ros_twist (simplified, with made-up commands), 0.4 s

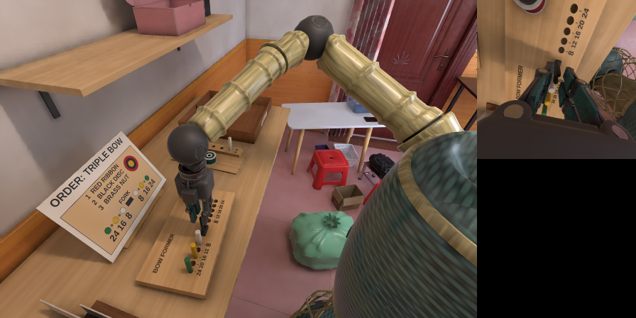R 509 240 121, 0 0 -100, -81 -59 0, 20. Base. Camera 125 431 646, 59 -51 -63, -66 -75 -2

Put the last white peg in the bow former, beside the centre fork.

twist: {linear: {x: 0.078, y: -0.089, z: 0.061}, angular: {x: 0.00, y: 0.00, z: -0.02}}
gripper: {position: 0.030}
cmd_vel: {linear: {x: 0.000, y: 0.000}, angular: {z: 0.000}}
